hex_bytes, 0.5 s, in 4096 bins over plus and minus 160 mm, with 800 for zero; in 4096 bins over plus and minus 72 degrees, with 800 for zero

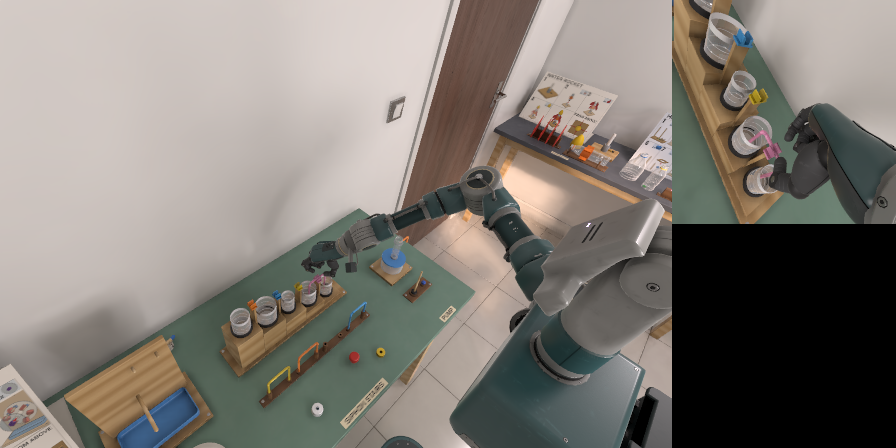R 19 873 679, -6 100 1, -98 -6 18, 14, tips 18 27 107, 17 67 108, 6 44 74, -10 41 66, -21 39 60. Base. Camera 1005, 6 69 72, 100 -8 0

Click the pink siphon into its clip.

80D8298048198065C4DBE800800800800800800800800800800800800800800800800800800
